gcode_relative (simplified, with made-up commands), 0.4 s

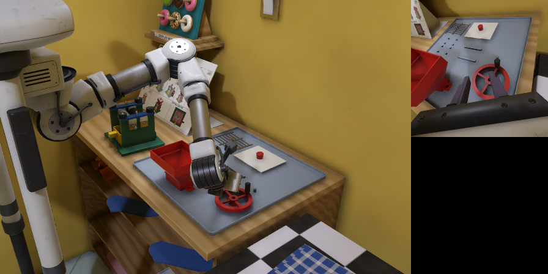R 584 -261 86, 69 38 -62, 45 -89 -5, 42. Base. Camera -77 -887 693, 61 65 -46, 73 -68 1

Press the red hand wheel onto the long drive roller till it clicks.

G91 G1 X-7.6 Y-21.9 Z-25.8 A0.1 B-4.6 C1.0 S41.9
